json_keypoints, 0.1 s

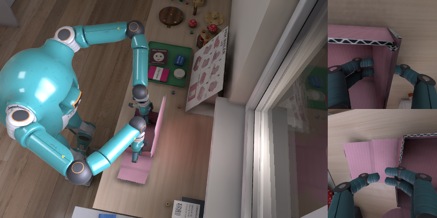R 512 -151 881, 1 -21 -98, -5 98 -21, 10, tips 0 -14 129, 12 13 131, -12 12 131. L 503 91 833, 18 0 -98, -3 100 0, 28, tips 0 21 128, 12 -24 130, -12 -23 130. Base. Camera 725 -656 2234, -10 50 -86, 97 25 3
{"right": {"points": [511.0, -126.0, 998.8, 513.2, -165.5, 884.5, 511.6, -136.7, 878.3], "thumb": [0.0, -14.0, 129.3], "index": [11.5, 13.0, 130.9], "middle": [-11.5, 12.2, 131.1]}, "left": {"points": [481.7, 90.7, 950.9, 502.8, 114.9, 832.8, 504.2, 67.4, 832.9], "thumb": [0.0, 21.0, 128.2], "index": [11.5, -24.0, 130.1], "middle": [-11.5, -23.3, 130.2]}, "base": [0.0, 0.0, 0.000]}

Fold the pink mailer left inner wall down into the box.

{"right": {"points": [512.3, -125.1, 987.9, 514.0, -169.2, 875.0, 512.3, -136.3, 867.2], "thumb": [0.0, -13.3, 128.7], "index": [11.5, 18.4, 133.9], "middle": [-11.5, 16.1, 133.8]}, "left": {"points": [474.5, 93.8, 948.9, 505.0, 110.9, 833.1, 506.2, 80.2, 833.0], "thumb": [0.0, 18.7, 127.0], "index": [11.5, -18.0, 129.1], "middle": [-11.5, -18.3, 129.2]}, "base": [0.1, -0.2, 0.000]}
